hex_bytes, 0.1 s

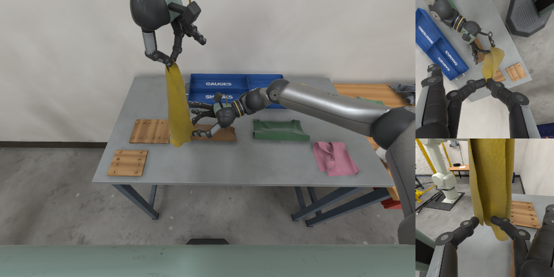R -45 487 390, -90 34 -26, -27 1 96, 20, tips 0 -20 145, 23 103 129, 0 18 147, -23 101 131. L -83 224 388, 8 98 17, -63 18 -76, 0, tips 0 10 144, 23 -85 142, 0 -4 143, -23 -89 140. Base. Head 0 54. Camera 669, 0 81 58, 100 0 0

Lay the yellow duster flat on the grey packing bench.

800800800800800800D80800800800800800800800800800800800800800800800800800800FFF800800800800800800800800800800800800800800800800800
